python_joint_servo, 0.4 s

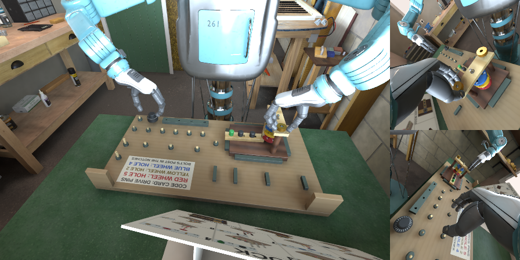R joints 71 62 -79 104 103 -55 -48, 436 -222 940, 0 0 -100, 18 98 0, 52, tips 15 13 124, 24 80 125, 7 80 125. L joints 92 41 -104 79 129 -64 -83, 483 178 946, 0 0 -100, 29 96 0, 22, tips 16 -27 124, 24 -64 126, 6 -64 125. Torso joints 343. Base. Camera 925 5 1306, -74 -12 -66, -14 99 -3
right.servo_j([1.235, 1.077, -1.371, 1.820, 1.795, -0.954, -0.834])
right.gripper.move(0.052)
right.move_thumb(0.015, 0.013, 0.124)
right.move_index(0.024, 0.080, 0.125)
right.move_middle(0.007, 0.080, 0.125)
left.servo_j([1.611, 0.715, -1.820, 1.383, 2.252, -1.111, -1.451])
left.gripper.move(0.022)
left.move_thumb(0.016, -0.027, 0.124)
left.move_index(0.024, -0.064, 0.126)
left.move_middle(0.006, -0.064, 0.125)
torso.move(0.343)
base.move(0.000, 0.000, 0.000)

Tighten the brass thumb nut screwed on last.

right.servo_j([1.235, 1.077, -1.371, 1.819, 1.796, -0.954, -0.835])
right.move_thumb(0.015, 0.012, 0.124)
left.gripper.move(0.002)
left.move_thumb(0.018, -0.060, 0.111)
left.move_index(0.021, -0.045, 0.118)
left.move_middle(0.005, -0.047, 0.117)
